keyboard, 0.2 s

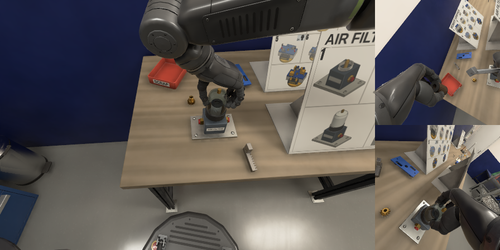R 68 298 287, 1 100 -1, 97 0 25, 45, tips 14 18 124, 21 78 125, 5 79 126, -13 68 121, -28 72 109. L -124 73 408, 0 100 0, -63 0 -78, 21, tips 15 -28 124, 21 -63 126, 4 -64 125, -13 -58 121, -28 -59 110. Base. Head 9 45. Camera 1245, -2 82 57, 100 3 0

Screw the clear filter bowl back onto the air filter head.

R> d2 w1 e21 x15 thumb 1 0 0 L> x15
